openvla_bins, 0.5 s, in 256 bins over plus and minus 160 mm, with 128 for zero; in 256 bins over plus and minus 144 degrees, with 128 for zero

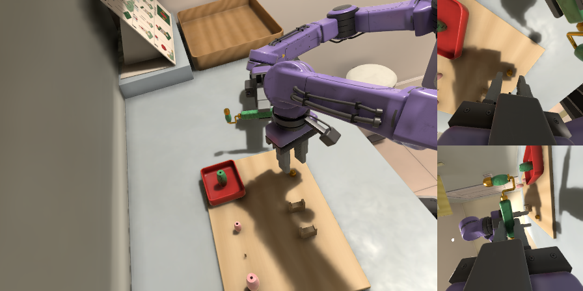R 109 -80 747, -6 74 -67, 18 67 72, 19. L 163 34 697, 18 68 71, 84 -48 24, 34. Base. Camera 604, -18 -68 -71

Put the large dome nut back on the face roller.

128 128 128 128 128 128 0 130 135 136 128 128 128 92 128 128 128
